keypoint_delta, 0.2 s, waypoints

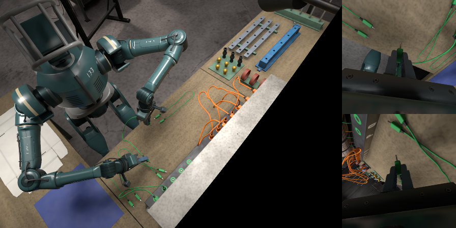R -229 1035 347, 58 69 43, -72 68 -13, 11. L -213 978 528, -13 99 -8, -42 -13 -90, 11. Base. Camera 1134, -8 86 50, 100 9 0

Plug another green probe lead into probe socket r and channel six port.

R501499495499502497512484511 L513442517479492497469493477 B500500500
